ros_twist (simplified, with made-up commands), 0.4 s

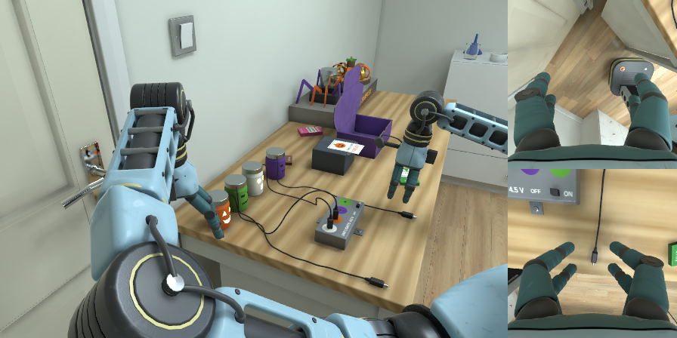R 551 -111 79, 4 10 -99, 80 -60 -3, 47, tips 18 -32 131, 19 32 131, -19 32 131, -19 -33 131. L 363 439 192, 0 0 -100, 0 -100 0, 112, tips 19 66 131, 19 -66 131, -19 -66 131, -19 66 131. Base. Camera -151 411 576, 86 -18 -47, -21 -98 -2

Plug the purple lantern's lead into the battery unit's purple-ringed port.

right_twist: {linear: {x: 0.002, y: -0.007, z: -0.039}, angular: {x: -0.14, y: 0.08, z: -0.16}}
right_gripper: {position: 0.048}
right_thumb: {thumb_x: 0.000, thumb_y: 0.000, thumb_z: 0.000}
right_index: {index_x: 0.000, index_y: 0.000, index_z: 0.000}
right_middle: {middle_x: 0.000, middle_y: 0.000, middle_z: 0.000}
right_ring: {ring_x: 0.000, ring_y: 0.000, ring_z: 0.000}
left_twist: {linear: {x: 0.000, y: 0.001, z: 0.000}, angular: {x: 0.00, y: 0.00, z: 0.00}}
left_gripper: {position: 0.112}
left_thumb: {thumb_x: 0.000, thumb_y: 0.000, thumb_z: 0.000}
left_index: {index_x: 0.000, index_y: 0.000, index_z: 0.000}
left_middle: {middle_x: 0.000, middle_y: 0.000, middle_z: 0.000}
left_ring: {ring_x: 0.000, ring_y: 0.000, ring_z: 0.000}
cmd_vel: {linear: {x: 0.000, y: 0.000}, angular: {z: 0.000}}
